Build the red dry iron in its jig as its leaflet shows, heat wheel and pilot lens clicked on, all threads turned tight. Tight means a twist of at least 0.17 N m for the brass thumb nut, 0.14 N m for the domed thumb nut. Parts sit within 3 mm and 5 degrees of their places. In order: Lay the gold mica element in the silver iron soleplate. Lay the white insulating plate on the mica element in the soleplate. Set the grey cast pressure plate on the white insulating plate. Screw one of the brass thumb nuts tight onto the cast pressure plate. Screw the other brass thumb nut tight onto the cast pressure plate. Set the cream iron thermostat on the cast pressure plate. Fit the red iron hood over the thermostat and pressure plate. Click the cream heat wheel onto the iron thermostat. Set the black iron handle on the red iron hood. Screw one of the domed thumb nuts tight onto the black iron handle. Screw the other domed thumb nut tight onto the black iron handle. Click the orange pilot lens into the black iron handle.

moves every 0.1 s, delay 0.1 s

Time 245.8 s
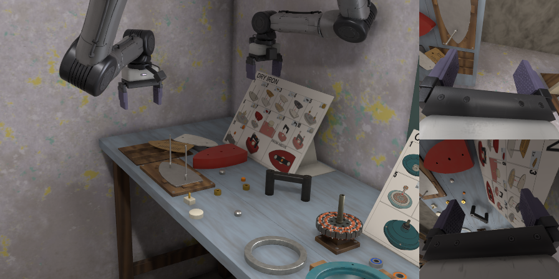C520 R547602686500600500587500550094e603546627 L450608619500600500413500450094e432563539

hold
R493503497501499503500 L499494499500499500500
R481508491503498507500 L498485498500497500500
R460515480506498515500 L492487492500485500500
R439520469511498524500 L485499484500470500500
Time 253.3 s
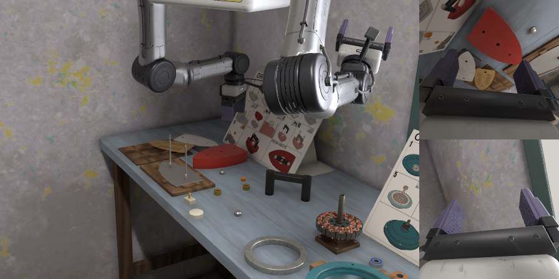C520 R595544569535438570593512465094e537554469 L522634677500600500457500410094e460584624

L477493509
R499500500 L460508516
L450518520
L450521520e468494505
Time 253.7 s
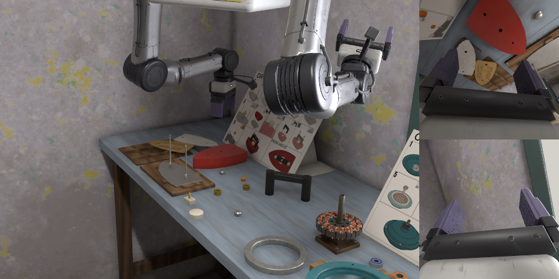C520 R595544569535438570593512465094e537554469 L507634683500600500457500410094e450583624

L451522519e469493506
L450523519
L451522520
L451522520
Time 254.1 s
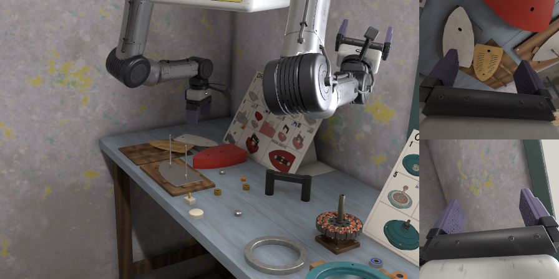C520 R595544569535438570593512465094e537554469 L489642690500600500457500410094e441581626

L451522520
L451522519
L454521517
L459519516
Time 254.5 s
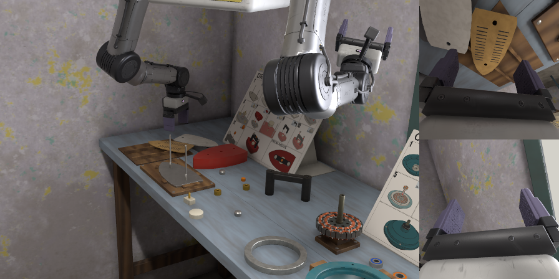C520 R595544569535438570593512465094e537554469 L467653699500600500457500410094e433577631

L470518512
L479517509
L490514504
L496510502
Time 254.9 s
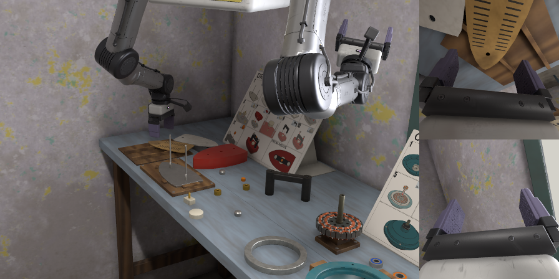C520 R595544569535438570593512465094e537554469 L457660703500600500457500410094e432576635

L500505500
hold
hold
hold
L500508500
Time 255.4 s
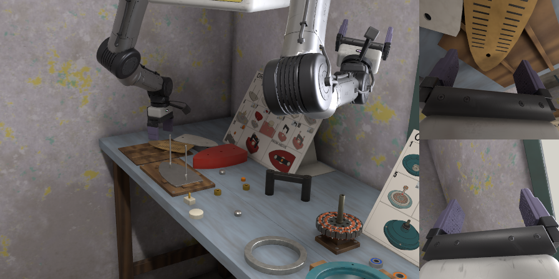C520 R595544569535438570593512465094e537554469 L457661703500600500457500410094e433576635

L500515499
L501518499
L501517500
L500514501
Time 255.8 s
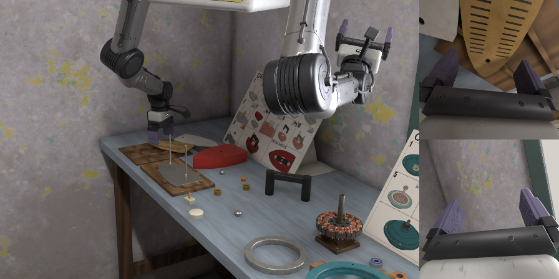C520 R595544569535438570593512465094e537554469 L457666703500600500457500410094e436576637

L500509501
hold
hold
L500500500
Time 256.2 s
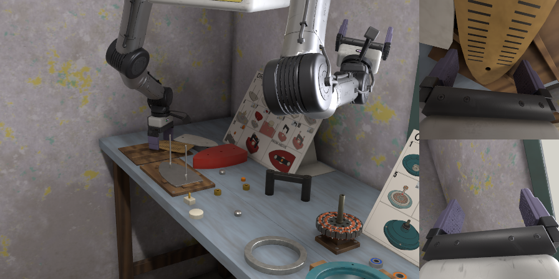C520 R595544569535438570593512465094e537554469 L457670703500600500457500410094e439577639

hold
L500500500500501500481
L500500500
hold
hold
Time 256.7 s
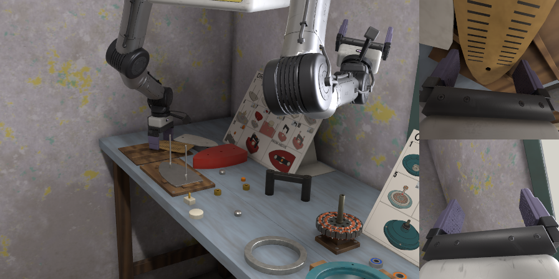C520 R595544569535438570593512465094e537554469 L457670703500600500456500410086e439577639

hold
hold
hold
L500500500500500500495
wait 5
L497498500500506500500
L494497501500513500500
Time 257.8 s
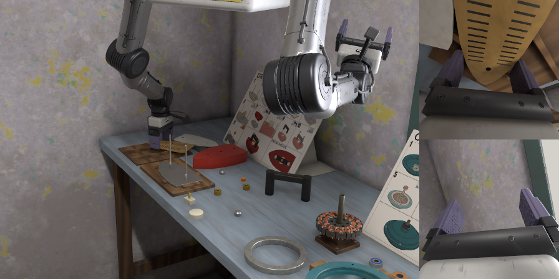C520 R595544569535438570593512465094e537554469 L457670703500600500456500410079e439577639

L491498502500520500500
L487498506500525500500
L483498509501528501500
L485499509501527500500e489492511
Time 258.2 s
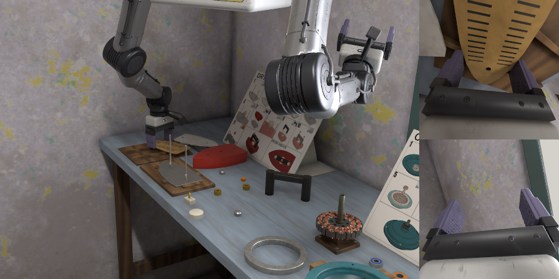C520 R595544569534438570593511465094e537554469 L454669704500600500432500427079e436575640

L496502501500519500500
L498503500500511500500
hold
hold
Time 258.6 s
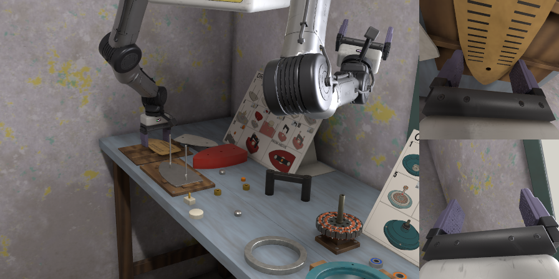C520 R595544569535438570593512465094e537554469 L452670705500600500416500446079e433573644

L501500500500500500500
hold
hold
hold
L500500500500500500515
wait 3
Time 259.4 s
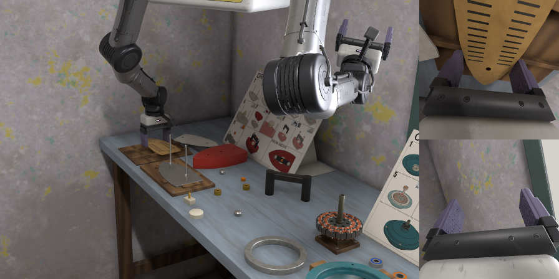C520 R595544569535438570593512465094e537554469 L452670705500600500416500446079e433573644

hold
hold
hold
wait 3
L504496494
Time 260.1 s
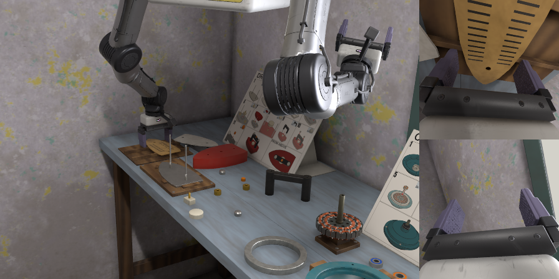C520 R595544569535438570593512465094e537554469 L452670705500600500416500446094e433573644

L508493487500499500500
L512494480
L515497477
L514501480
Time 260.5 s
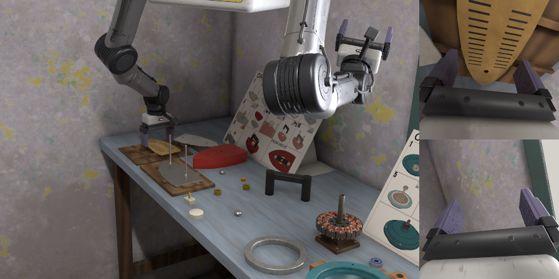C520 R595544569535438570593512465094e537554469 L455668700500600500416500445094e430574639

L510505485
L505507493
L502507498
L500504500
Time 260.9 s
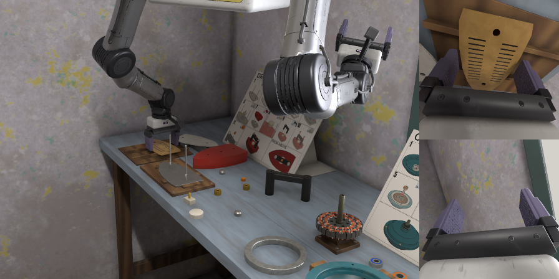C520 R595544569535438570593512465094e537554469 L459670694500600500417500445094e431575634

hold
hold
L500500500500500500491
hold
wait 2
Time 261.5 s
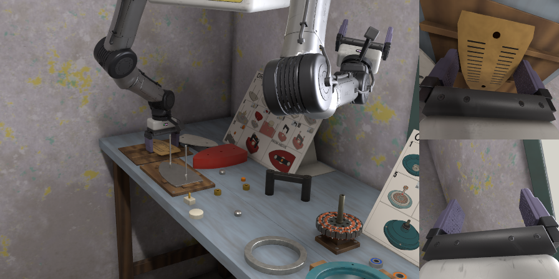C520 R595544569535438570593512465094e537554469 L459670694500600500416500445094e431575634

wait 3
L500500500500500500494
hold
hold
L501490499
L503479497500499500500
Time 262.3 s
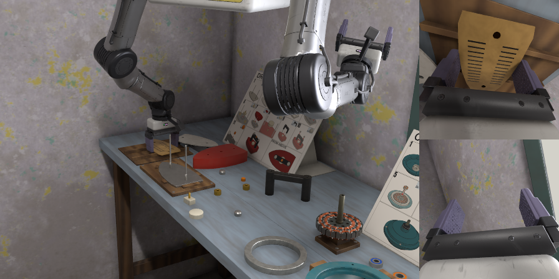C520 R595544569535438570593512465094e537554469 L459670694500600500416500445089e431575635

L511468491500496500500
L521461483499493500500
L530458477499492500500
L532459475500491500500
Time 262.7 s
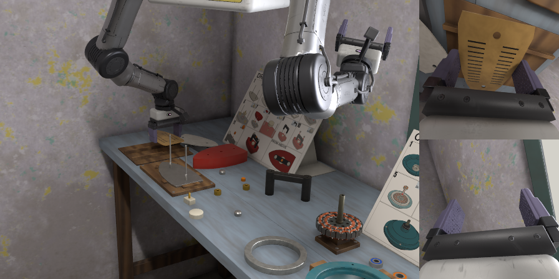C520 R595544569535438570593512465094e537554469 L464658690500600500419500441089e425574629

L530462476500491500500
L528466478500491500500
L523471482500493500500e503503489
L518478486500495500500
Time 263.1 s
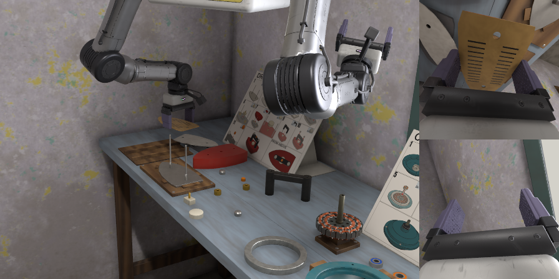C520 R595544569535438570593512465094e537554469 L476642680500600500428500431089e424575620

L511489491499497500500
L507498495499498500500
L504501498
hold
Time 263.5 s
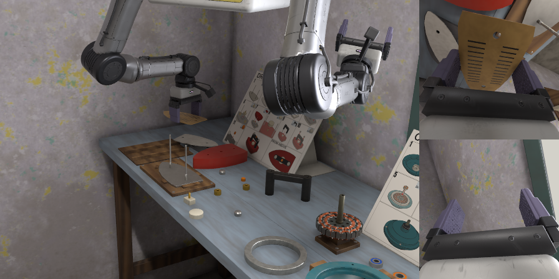C520 R595544569535438570593512465094e537554469 L481636676500600500431500427089e425576618

L500500500
hold
L500499499
L499490497
L499482491500502500500
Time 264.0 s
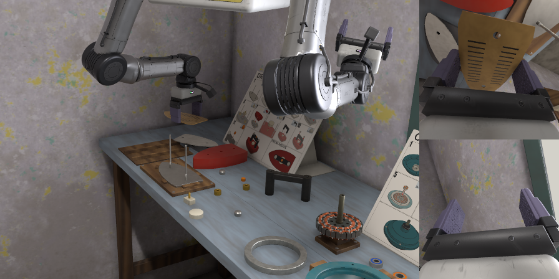C520 R595544569535438570593512465094e537554469 L481635675500600500432499427089e425576617

L497486473500506500500
L495496452500509500500
L494504440500511500500
L494506439500512500500e476485466
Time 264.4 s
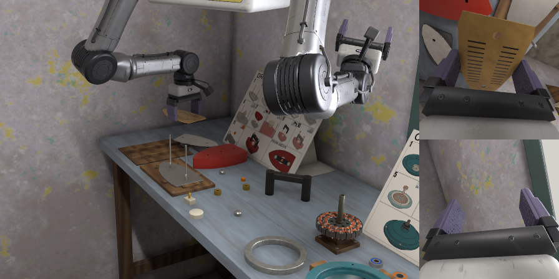C520 R595544569534438570593512465094e537554469 L480631662500600500425500434089e420574611

L495507444500512500500
L494507448500511500500
L496509458499508500500
L497511470499506500500
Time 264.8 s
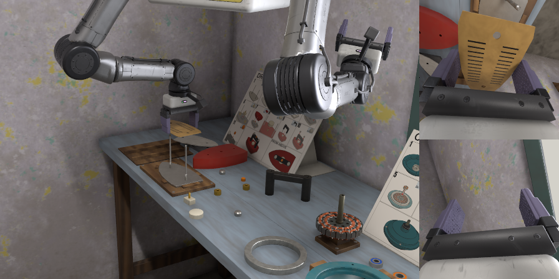C520 R595544569535438570593512465094e537554469 L477635637499600500415500448089e410567595

L499512485
L499511494
L500507499
hold
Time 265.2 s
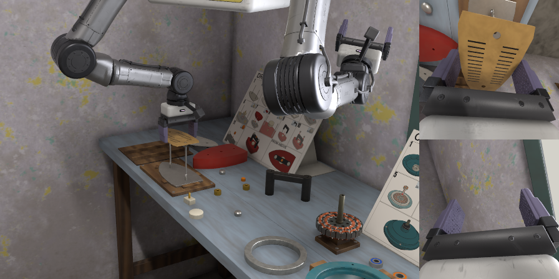C520 R595544569535438570593512465094e537554469 L477639633499600500413499450089e410567593

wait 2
L500500501
L501501501
L501503501
L500506500
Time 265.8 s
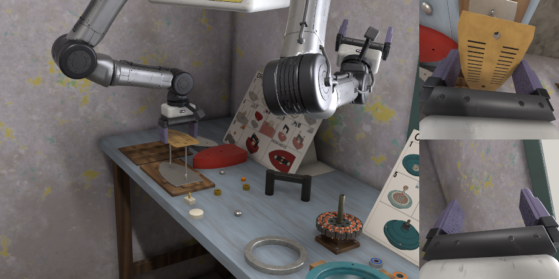C520 R595544569535438570593512465094e537554469 L477640633500600500413499450089e411567593

L500512500
L500520500501500500500
L500532500e508506504
L500541500
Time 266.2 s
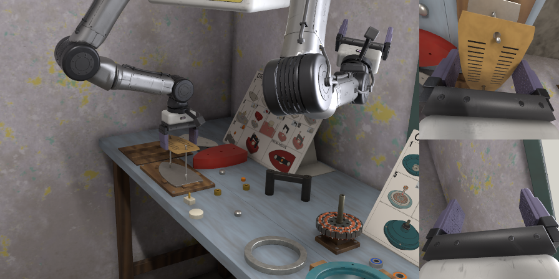C520 R595544569535438570593512465094e537554469 L477648633499600500413500450089e414569594

L500542500
L500537499
L500525499
L500514501
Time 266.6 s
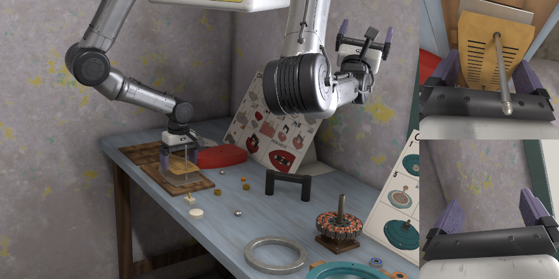C520 R595544569535438570593512465094e537554469 L477663633499600500413500450089e419572595

L500505500
L500502500
hold
hold
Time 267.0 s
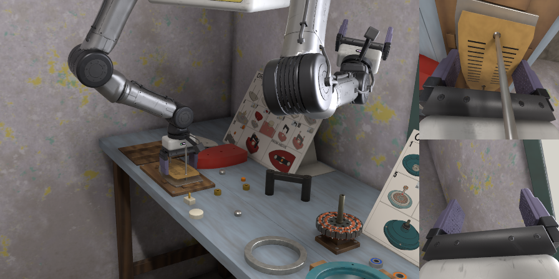C520 R595544569535438570593512465094e537554469 L477665633500600501413500450089e421573596

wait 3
L499500500
L499502500
L499503500
L500503500
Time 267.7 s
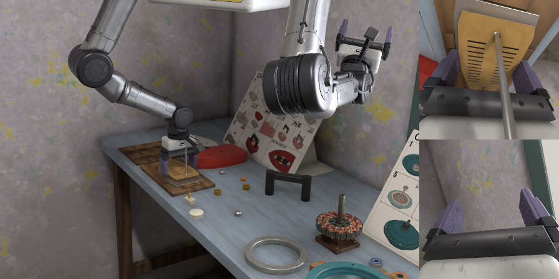C520 R595544569535438570593512465094e537554469 L477666633500600501413500450089e421574596

L500503500
hold
L500501500
hold
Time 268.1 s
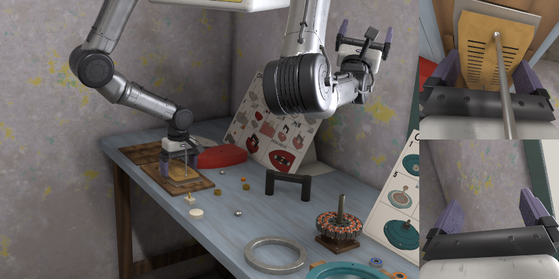C520 R595544569535438570593512465094e537554469 L477667633500600501413500450089e421574596

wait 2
L500504500499500499500
L500507500498500499500
L500507500
L500504500
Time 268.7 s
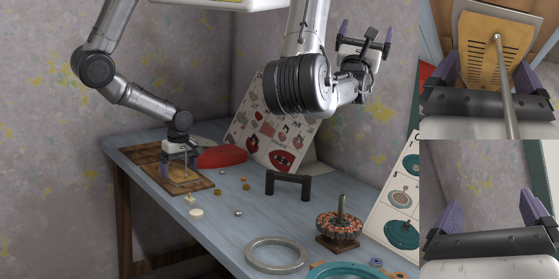C520 R595544569535438570593512465094e537554469 L477669633500600499413500450089e422574597

hold
hold
L500500500
hold
hold
hold
L500500500500500500510
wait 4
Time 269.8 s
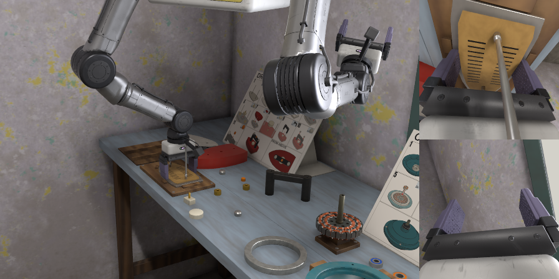C520 R595544569535438570593512465094e537554469 L477669633501600499413500450092e422574597

hold
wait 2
L500491499
L500479500
L500463502
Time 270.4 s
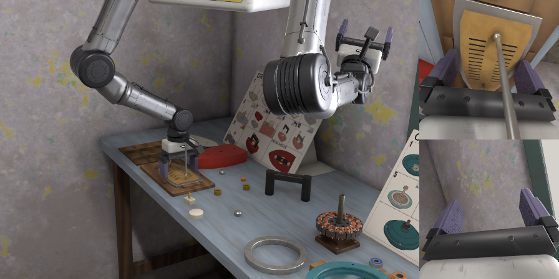C520 R595544569535438570593512465094e537554469 L477665633501600499413500450094e420573596

L501451506500499500500
L503448518500497500500e484491506
L505451531500494500500
R500500500 L507455541500493500500
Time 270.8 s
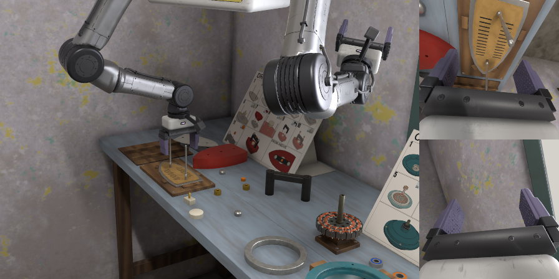C520 R595544569535438570593512465094e537554469 L478645640501600499416500447094e414570598

L507462544500492500500
L508482550500491500500
L509503555500491500500
L510516557500490500500
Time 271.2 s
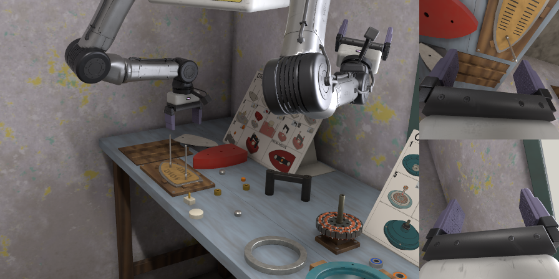C520 R595544569535438570593512465094e537554469 L481637660501600499423500437094e420574609

L509520556500490501500e529513537
L508522555500490501500e530510538
L508522556501490500500
L509522555501490500500
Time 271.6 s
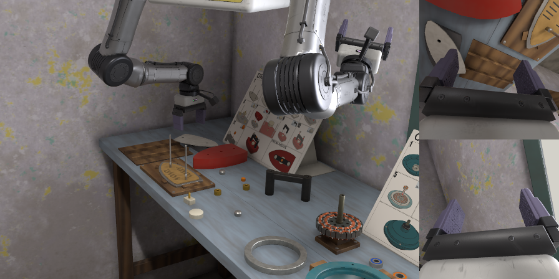C520 R595544569535438570593512465094e537554469 L485646683500600499433499426094e433579624

L509521554501491500500
L509520551501491500500
L507519546501492500500
L505519536501494500500
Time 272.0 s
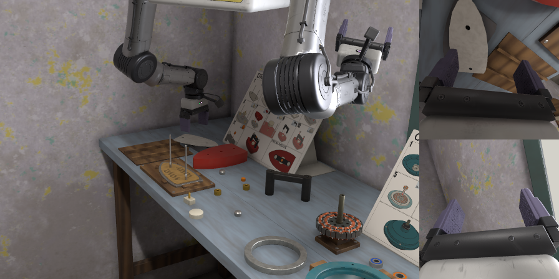C520 R595544569535438570593512465094e537554469 L488653702500600499442500419094e445579636

L504517526500496500500
L502515513
L501511504501499501500
hold
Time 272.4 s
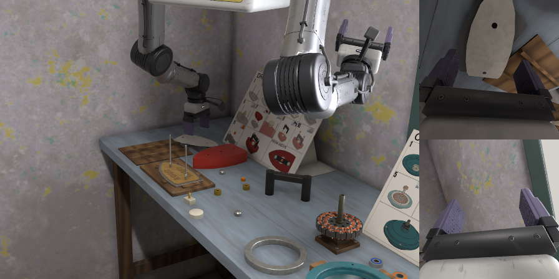C520 R595544569535438570593512465094e537554469 L490661712500600499446500416094e457577647

L500502500
L500500501
hold
L500501499
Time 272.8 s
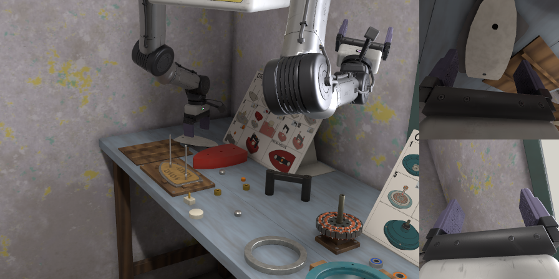C520 R595544569535438570593512465094e537554469 L490661712500600500446500416094e457577647

L500507500
L500514500
L501518500
L501517500
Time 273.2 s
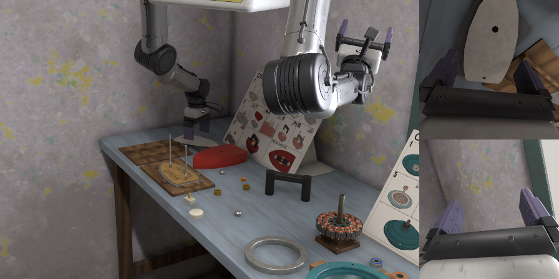C520 R595544569535438570593512465094e537554469 L490665712500600500446500416094e459576648

L500513500
L499508500
L500504500
hold
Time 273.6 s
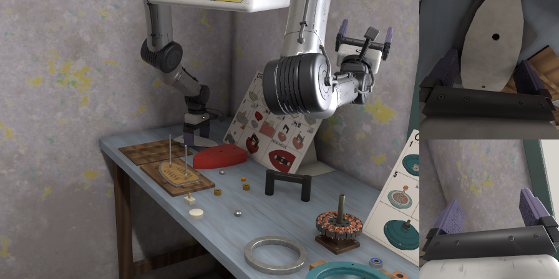C520 R595544569535438570593512465094e537554469 L490670712500600500447500416094e464575651

L500500500
hold
L499500500500500499489
L500500500
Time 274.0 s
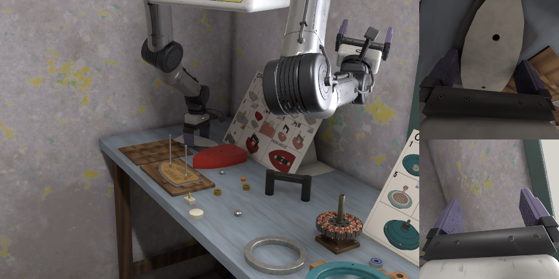C520 R595544569535438570593512465094e537554469 L490670712500600500446500416094e464575651

L500500500500500500500
hold
hold
hold
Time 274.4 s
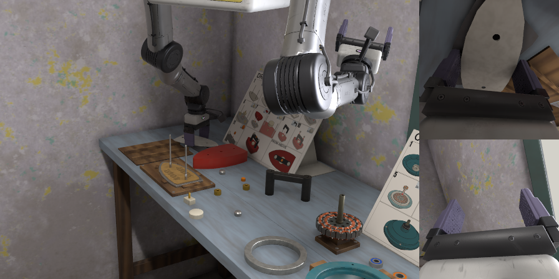C520 R595544569535438570593512465094e537554469 L490670712500600500446500416087e464575651

hold
L500500500500500500494
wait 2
L500491499500501500500
L499481497500505500500
L496476487500518500500
L495476477500532500500e459504479
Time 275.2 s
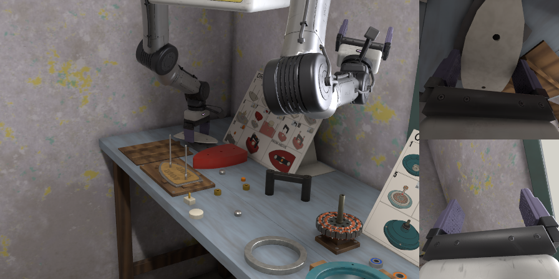C520 R595544569535438570593512465094e537554469 L490665711500600500442500419087e460576649

L494479469499541500500e455500482
L494481468499544500500
L494483468499545500500
L494483467500545500500
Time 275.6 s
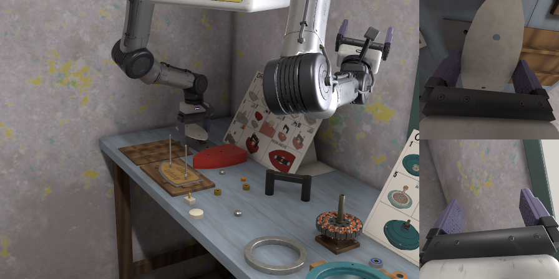C520 R595544569534438570593512465094e537554469 L487656699500600500407500464087e443577641

L494483467500545500500
L494483468499545500500
L494483468499545500500
L494483468499545500500
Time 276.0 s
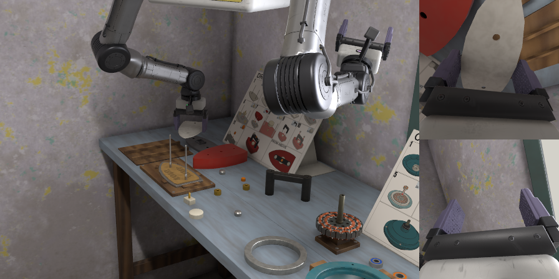C520 R595544569534438570593511465094e537554469 L484648684500600501407499536087e423570640

L493483468499544500500
L494483468499545500500
L494483468500545500500
L494483468500545500500
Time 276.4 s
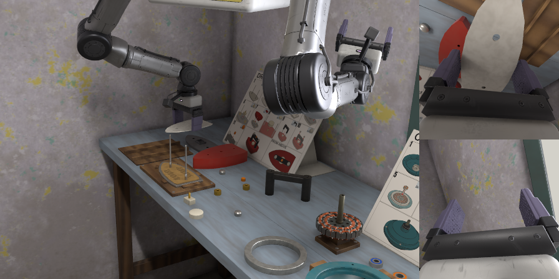C520 R595544569534438570593512465094e537554469 L482642672500600500440500580087e414563643

L493484468499544500500
L493486468499544500500
L494489468499544500500
L494493468500544500500
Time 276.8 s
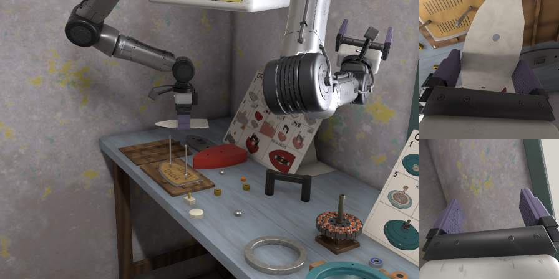C520 R595544569534438570593512465094e537554469 L479635658500600500501500600087e407554648

L495497469500544500500
L494499469499544500500
L494500470499542500500
L494501473500537500500
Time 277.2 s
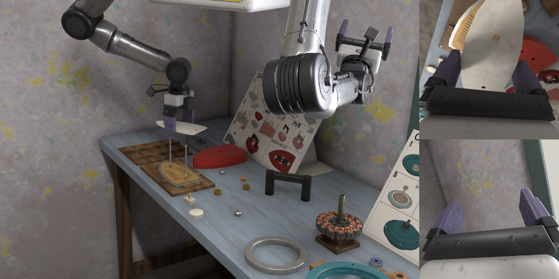C520 R595544569535438570593512465094e537554469 L477634645500600500561500579087e405550652

L496506479500529500500
L498511485500521500500
L499512492499511500500
L500510497500504500500
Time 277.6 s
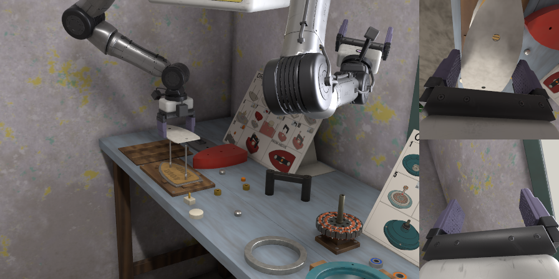C520 R595544569535438570593512465094e537554469 L475637637500600500586500550087e405550652

L500505500
L500502500500500500500
hold
hold
hold
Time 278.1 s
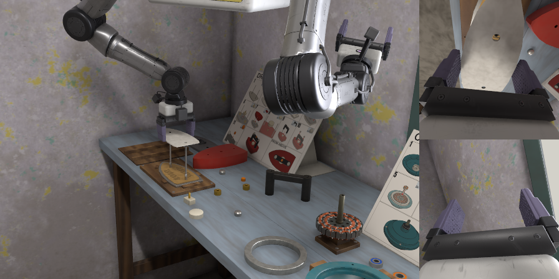C520 R595544569535438570593512465094e537554469 L475639637500600500587500549087e406551652

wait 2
L500501500
L500504500
L500507500
L500512500
L500519500
